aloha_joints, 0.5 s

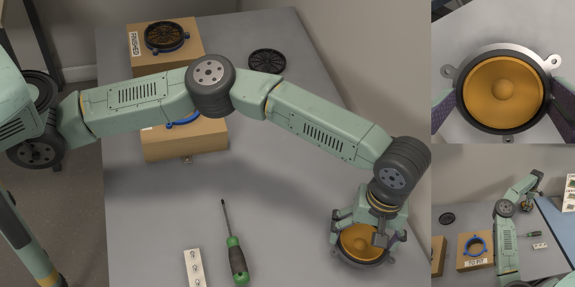R joints 26 104 97 53 75 93 64, 627 -530 53, 0 1 -100, -60 80 0, 99. Torso joints 618. Base. Camera 124 -688 873, 40 50 -77, 78 -63 0
[0.456, 1.818, 1.692, 0.932, 1.304, 1.628, 1.120, 0.83, 0.618, 0.000, 0.000, 0.000]

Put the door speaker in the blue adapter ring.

[0.401, 1.851, 1.671, 1.012, 1.289, 1.635, 1.073, 0.74, 0.618, 0.000, 0.000, 0.000]
